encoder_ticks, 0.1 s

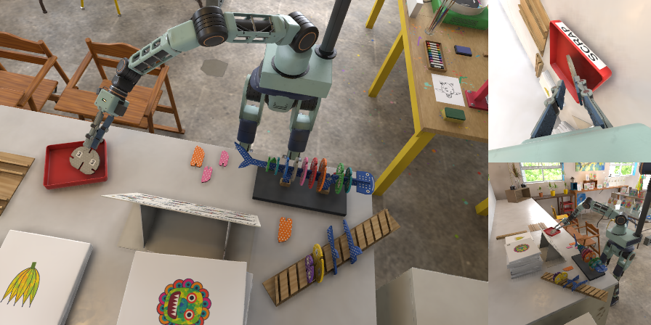R joints 50 67 -30 75 113 53 -30, 470 -640 73, 77 -32 -56, -51 22 -83, 24. Torso joints 424. Base. Camera 1120 -94 1100, -55 -1 -83, -15 98 9
2618,2809,1707,2904,3336,2652,1706,24,424,0,0,2048

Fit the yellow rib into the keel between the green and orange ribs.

2614,2761,1699,2965,3324,2669,1691,24,424,0,0,2048
